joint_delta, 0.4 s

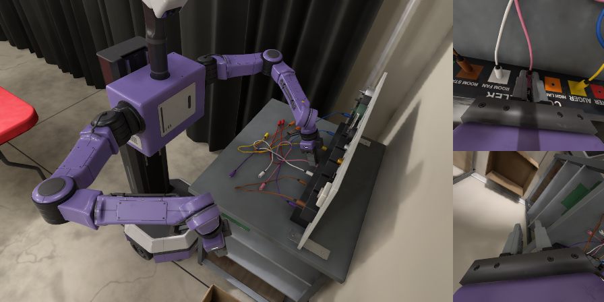R joints 105 67 82 101 -51 -94 16, 543 -296 932, 20 21 -96, -72 70 0, 27. L joints 100 53 74 95 -84 -75 71, 625 267 852, 43 2 -90, -4 100 0, 12. Torso joints 650. Base. Camera 700 -606 1674, -34 61 -72, 82 56 8

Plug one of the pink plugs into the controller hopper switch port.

R499498500498500501499500 L500500500500501499501521 B500500500
